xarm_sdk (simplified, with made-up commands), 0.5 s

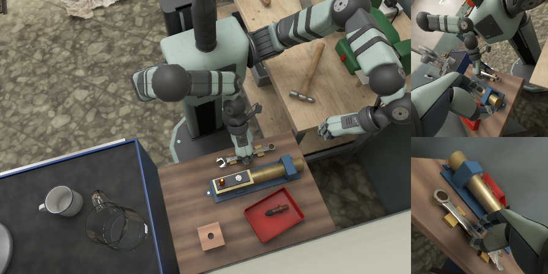R 368 9 16, 0 -1 -100, 100 -10 1, 14, tips 12 26 105, 20 53 105, 5 53 105, -8 36 48. L 457 220 191, -1 0 -100, 42 91 -1, 22, tips 12 -15 104, 13 -63 106, 5 -37 62, -8 -34 55. Base. Camera 664 -186 937, -40 9 -91, 35 93 -6
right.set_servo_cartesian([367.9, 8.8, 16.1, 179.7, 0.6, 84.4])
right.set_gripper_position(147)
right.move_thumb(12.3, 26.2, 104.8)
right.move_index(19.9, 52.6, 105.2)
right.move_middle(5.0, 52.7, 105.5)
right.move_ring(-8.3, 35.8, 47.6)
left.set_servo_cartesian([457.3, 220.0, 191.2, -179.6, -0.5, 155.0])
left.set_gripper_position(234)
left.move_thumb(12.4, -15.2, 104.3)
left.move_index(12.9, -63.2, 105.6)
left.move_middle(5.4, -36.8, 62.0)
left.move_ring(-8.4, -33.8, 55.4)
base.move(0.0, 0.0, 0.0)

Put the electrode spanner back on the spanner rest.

right.set_servo_cartesian([367.7, 8.7, 15.6, 179.7, 0.7, 84.4])
right.set_gripper_position(224)
right.move_thumb(12.1, 22.2, 104.8)
right.move_index(20.1, 56.7, 104.9)
right.move_middle(5.0, 58.0, 105.5)
right.move_ring(-8.3, 35.4, 48.0)
left.set_servo_cartesian([457.1, 219.9, 191.3, -179.6, -0.5, 155.0])
left.move_thumb(12.4, -15.1, 104.3)
left.move_middle(5.4, -36.1, 61.8)
left.move_ring(-8.4, -33.8, 55.5)
